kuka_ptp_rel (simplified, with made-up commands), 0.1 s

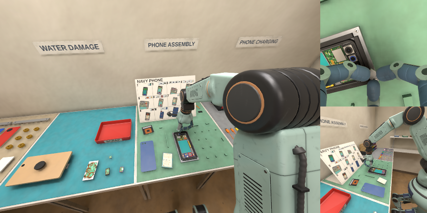R joints 2 18 100 0 52 47, 468 -13 33, -1 0 -100, 67 -74 0, 10, tips 0 -14 132, 11 6 132, -11 6 132. Torso joints 169. Base. Camera 64 196 576, 76 -12 -64, -16 -99 0

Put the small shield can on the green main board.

PTP_REL {A1 -0.24, A2 -0.84, A3 1.59, A4 -0.01, A5 -0.75, A6 7.40}
GRIP(0.0)
